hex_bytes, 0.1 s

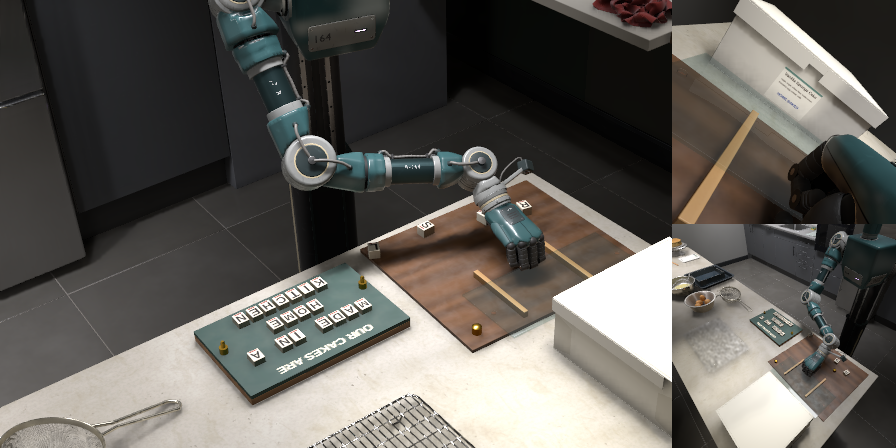R 281 1259 1622, 14 96 -23, 49 -27 -83, 0, tips 17 37 106, 20 42 64, 5 40 64, -10 40 66, -21 39 60. Base. Camera 1268, -4 57 82, 100 7 0

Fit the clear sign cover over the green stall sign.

800800800800800800FEA800800800800800800800800800800800800800800800800800800
